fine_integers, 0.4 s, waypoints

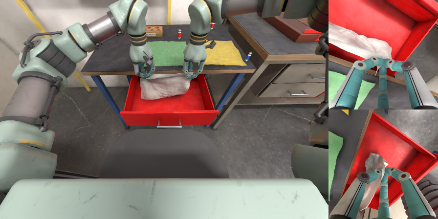R 542 -138 835, 0 0 -100, -100 0 0, 0, tips 0 -6 148, 8 6 149, -6 6 148. L 542 79 836, 0 0 -100, -83 56 0, 1, tips 0 8 144, 8 -2 143, -8 -6 145. Base. Head 0 55. Camera 98 -17 1189, 57 1 -82, 0 -100 -1
54236,-13755,83504,22203,-22177,56,19,0,-554,14801,761,644,14867,-619,623,14812,54202,7866,83592,-14793,27708,30,135,0,806,14402,797,-178,14320,-800,-565,14452,0,0,0,-16,9609

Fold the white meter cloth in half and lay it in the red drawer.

50514,-13763,81586,22194,-22166,26,1652,0,1380,13667,-1504,-878,13175,1529,-893,13168,50521,7890,81531,-14820,27727,64,0,0,-191,13835,-508,365,13500,570,372,13450,1,0,-4,-13,9608
